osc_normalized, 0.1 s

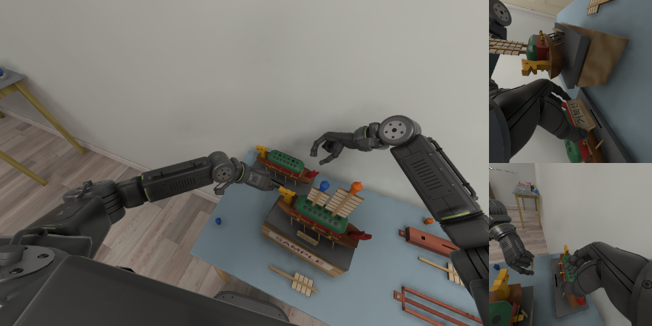R 550 -100 251, -32 38 -87, 77 64 0, 22, tips 13 22 104, 20 57 106, 5 57 105, -8 33 56, -18 33 50. L 504 49 125, 61 -15 -78, 24 97 0, 39, tips 13 -3 105, 13 -72 105, 5 -38 53, -9 -36 47, -18 -35 43. Base. Head 15 52. Camera 127 19 714, 59 15 -79, 25 -97 0

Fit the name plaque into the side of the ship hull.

[0.000, 0.000, 0.000, 0.000, 0.000, 0.000, 0.46, 0.000, 0.000, 0.000, 0.000, 0.000, 0.000, 0.000, 0.000, 0.000, 0.000, 0.000, 0.000, 0.000, 0.000, 0.000, 0.108, -0.065, -0.047, -0.012, -0.023, -0.021, 0.41, 0.000, 0.000, 0.000, 0.000, 0.000, 0.000, 0.000, 0.000, 0.000, 0.000, 0.000, 0.000, 0.000, 0.000, 0.000, 0.000, 0.000, 0.000, 0.000, 0.000]
